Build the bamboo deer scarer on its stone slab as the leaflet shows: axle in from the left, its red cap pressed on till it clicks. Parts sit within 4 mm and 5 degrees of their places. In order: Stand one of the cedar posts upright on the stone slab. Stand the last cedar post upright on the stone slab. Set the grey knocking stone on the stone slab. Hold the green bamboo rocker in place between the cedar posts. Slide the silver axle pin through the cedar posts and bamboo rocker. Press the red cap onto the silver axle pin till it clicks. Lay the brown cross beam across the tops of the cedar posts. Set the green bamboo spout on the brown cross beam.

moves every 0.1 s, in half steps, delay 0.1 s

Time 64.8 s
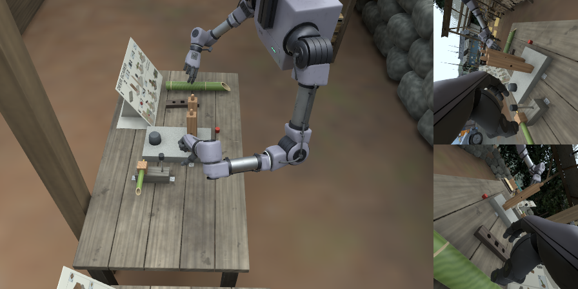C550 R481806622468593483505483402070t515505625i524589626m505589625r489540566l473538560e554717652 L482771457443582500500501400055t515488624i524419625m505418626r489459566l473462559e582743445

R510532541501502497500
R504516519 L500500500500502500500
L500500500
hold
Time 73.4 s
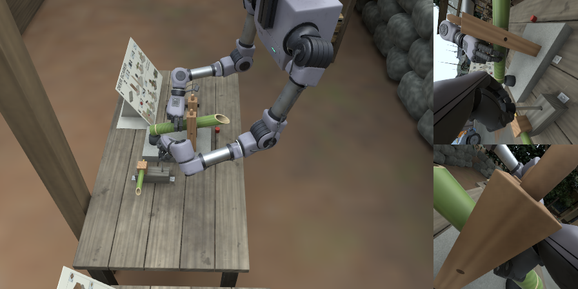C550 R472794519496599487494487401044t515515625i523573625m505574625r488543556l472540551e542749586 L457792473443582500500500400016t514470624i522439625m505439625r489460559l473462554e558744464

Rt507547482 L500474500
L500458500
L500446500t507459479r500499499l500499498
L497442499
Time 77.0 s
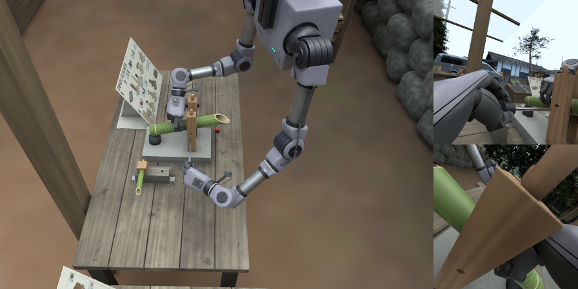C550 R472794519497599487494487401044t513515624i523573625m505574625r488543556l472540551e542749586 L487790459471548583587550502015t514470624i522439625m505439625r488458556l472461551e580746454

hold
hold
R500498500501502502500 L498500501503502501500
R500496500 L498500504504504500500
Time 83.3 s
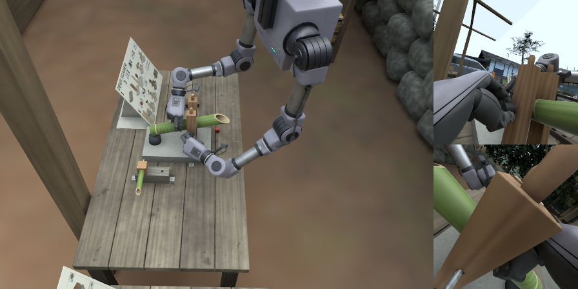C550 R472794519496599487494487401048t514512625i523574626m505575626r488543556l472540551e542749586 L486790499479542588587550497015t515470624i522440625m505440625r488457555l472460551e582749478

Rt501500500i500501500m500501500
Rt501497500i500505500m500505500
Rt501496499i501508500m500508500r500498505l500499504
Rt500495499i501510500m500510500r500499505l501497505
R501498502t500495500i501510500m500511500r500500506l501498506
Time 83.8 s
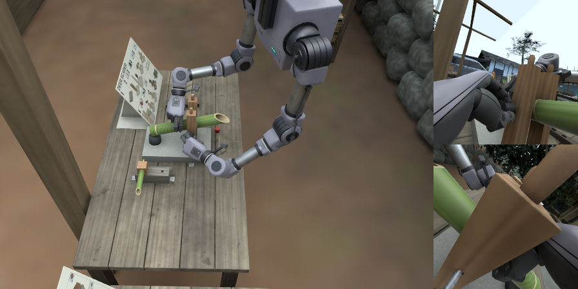C550 R472794519496599487494487401053t515510625i523577626m505578626r488543556l472540551e542749586 L486790499479542588587550497015t515470624i522440625m505440625r488457555l472460551e582749478

R502486503t500496500i501507500r500499506l500499505
R501470506m500504500
R502452511m500500499l500500502
R503436517501498502500t500503500m500499500r500500502l500500501
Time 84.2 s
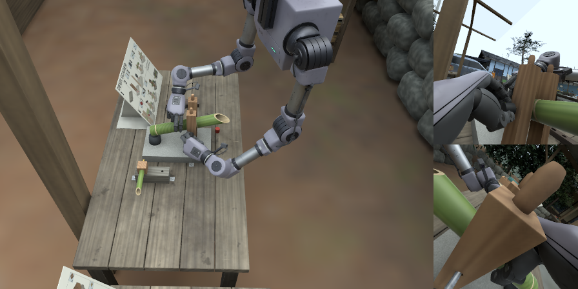C550 R473790519495599487494487401071t515504624i524589626m505590626r489540564l473538558e543749586 L486790499479542588587550497015t515470624i522440625m505440625r488457555l472460551e582749478

R505428529502496503500t500507500i500496500m500495500r500500501
R509426543501496506500t500510500i499493499m500492500
R512424560500496507500t500511500i499490500m500490500
R514426571501494509500t500505500i499490500m500490500
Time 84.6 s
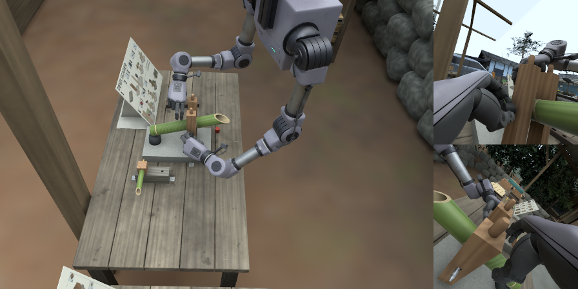C550 R474777524493599488496488401064t515508624i524587626m505587625r489540566l473538559e542749594 L486790499479542588587550497015t515470624i522440625m505440625r488457555l472460551e582749478

R518426578503494512500t500503500i500495500m500495500
R524432581503494512500t500503500i500496500m500496500
R534442582504492514500t500508499i500496499m500496499r500500499
R542450584503490517500t500499500i500499500m500499500r500499500
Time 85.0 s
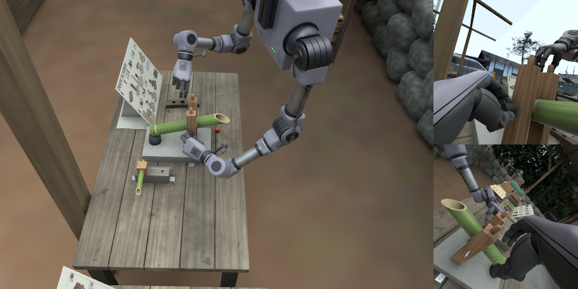C550 R478759542484598489501489401046t515516624i523577625m505577625r489540566l473538559e539742617 L486790499479542588587550497015t515470624i522440625m505440625r488457555l472460551e582749478

R549470576501490518500t499500500r500500501
R554492561502492515500t500498501m500501501r500500501
R560518544502492515500
R569538534501490518500
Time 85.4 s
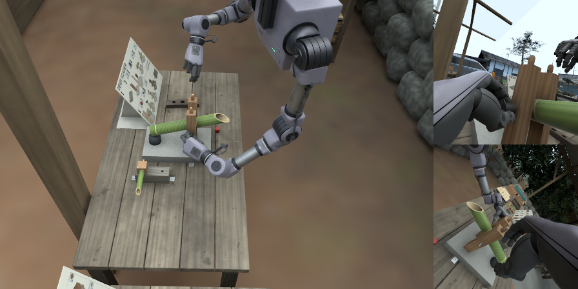C550 R488752558473596489509492401043t515518624i523575625m505576625r489540566l473538559e541719650 L486790499479542588587550497015t515470624i522440625m505440625r488457555l472460551e582749478

R571558523501490518500
R570572512502492515500
R563580500501494513500
R556582493502494511500
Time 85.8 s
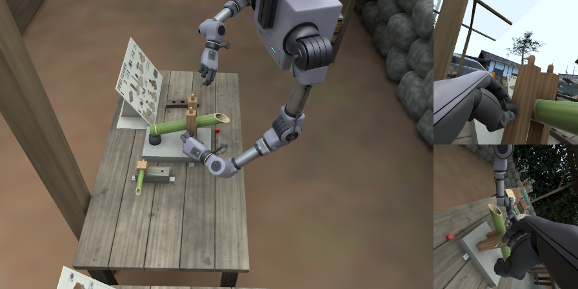C550 R502764563461591488517494402043t515518625i523576625m505576626r489540566l473538559e554707659 L486790499479542588587550497015t515470624i522440625m505440625r488457555l472460551e582749478

R550582490503494510500
R545580485502494508500
R539580484501496509500
R536582482501496509500
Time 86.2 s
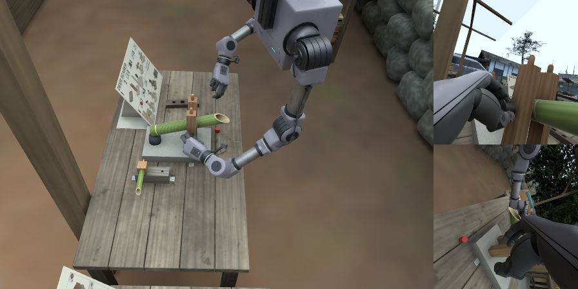C550 R513782561454588488521497402043t515518625i523576625m505576626r489540566l473538559e583719642 L486790499479542588587550497015t515470624i522440625m505440625r488457555l472460551e582749478

R534588478501496506500
R530592473501496506500
R524594470501496506500
R520594470501496506500
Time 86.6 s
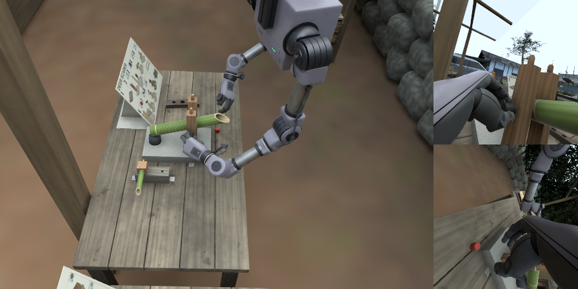C550 R521801555450586487524499403043t515518625i523576625m505576626r489540566l473538559e598726621 L486790499479542588587550497015t515470624i522440625m505440625r488457555l472460551e582749478

R514578473
R509552481502498503500
R502528492
R500508500
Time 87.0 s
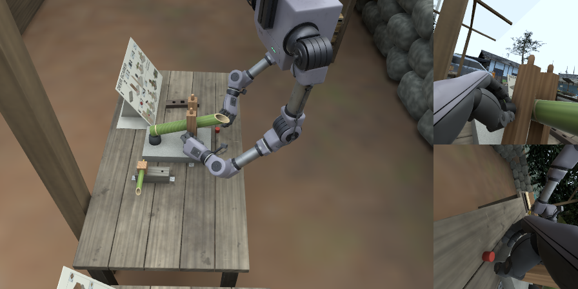C550 R524818549447584486526500403043t515518625i523576625m505576626r489540566l473538559e599731606 L486790499479542588587550497015t515470624i522440625m505440625r488457555l472460551e582749478

R499502503
hold
hold
R492514498
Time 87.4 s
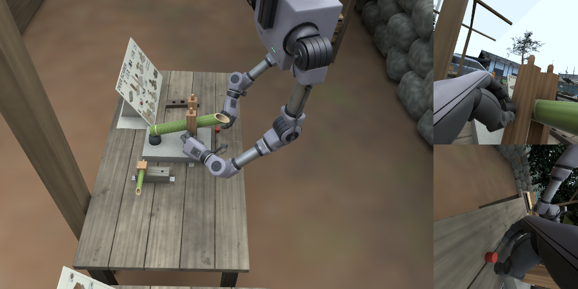C550 R524819549447584486526501403043t515518625i523576625m505576626r489540566l473538559e599732605 L486790499479542588587550497015t515470624i522440625m505440625r488457555l472460551e582749478

R485530497499500498500
R480540493499502498500
R480544493t500503500i500498500m500497500
R485536495t500506500i500495500m500494500
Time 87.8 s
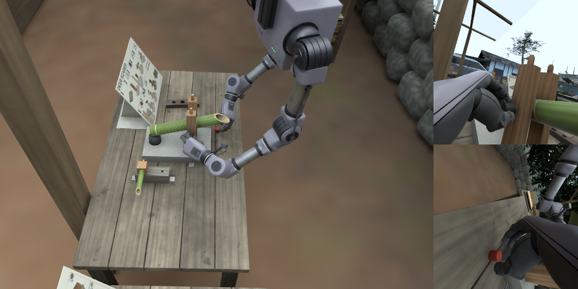C550 R522823549448584486526500403043t515518625i523576625m505576626r489540566l473538559e595735603 L486790499479542588587550497015t515470624i522440625m505440625r488457555l472460551e582749478

R490520499t500506500
R497508502t500505500i500495500m500494500
Rt500505500i500495500m500494500
Rt500505500i500495500m500494500
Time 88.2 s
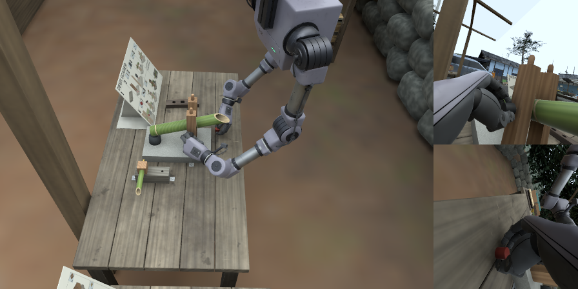C550 R519830548448584486525500403031t515524625i523571625m505570626r489540566l473538559e591738601 L486790499479542588587550497015t515470624i522440625m505440625r488457555l472460551e582749478

Rt500505500i500495500m500494500 Lt505458478i498521491
Rt500505500i500495500m500494500
Rt500505500i500495500m500494500
Rt500500499i500495500m500499499
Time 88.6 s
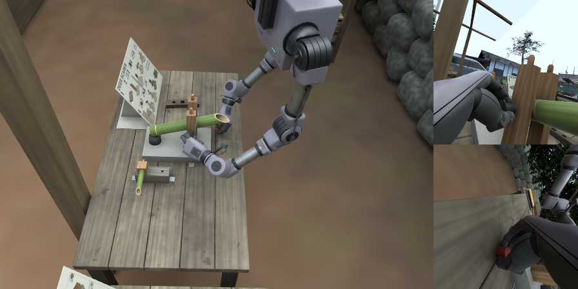C550 R519830548448584486525500403020t515529625i522565625m505563626r489540566l473538559e591738601 L486790499479542588587550497015t515470624i522439625m505440625r488457555l472460551e582749478

hold
R500502500t501520493i499492497m500490495r500500498l500500499
Rt504536486i499486494m500483492r500500497l500500497
Rt504538484i499484493m500482492
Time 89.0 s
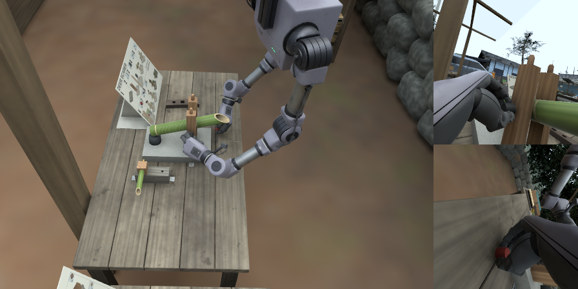C550 R519830548448584486525500403020t515528624i522562626m505562625r489540566l473538559e591738601 L486790499479542588587550497015t515470624i522439625m505440625r488457555l472460551e582749478

Rt505534486i499486494r500500497
R501498502r500500497l500500498
R506484503497502499500l500500498
R510468506494504497500i499485495r500500497l500500498
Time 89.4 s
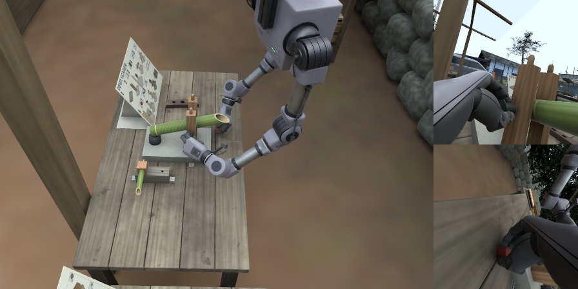C550 R519830548448584486525500403015t514531624i522561625m505561626r489540562l473538556e591738601 L486790499479542588587550497015t515470624i522439625m505440625r488457555l472460551e582749478

R507464508483508491500l500501498
R498464508474512487500r500501497l500501498
R490466511470514485500t505534485i499484494m500481491r500501497l500501498
R485468511470516485500t506538481i499482492m500479489l500501498
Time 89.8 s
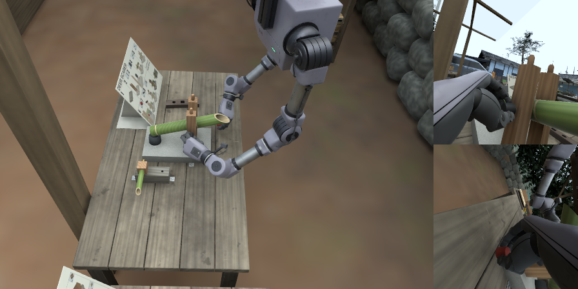C550 R520822549452585479519487403015t515532624i522561625m505562626r489540559l473538553e594735605 L486790499479542588587550497015t514470624i522439625m505440625r488457555l472460551e582749478

R482470513470516485500t506542478i498479491m500477488r500501498
R479468512470516485500t507543476m500476487l500501499
R475468512470516485500t506540479i498480492m500477488r500501499l500501499
R472470512470516485500t507541478i498480491r500501499
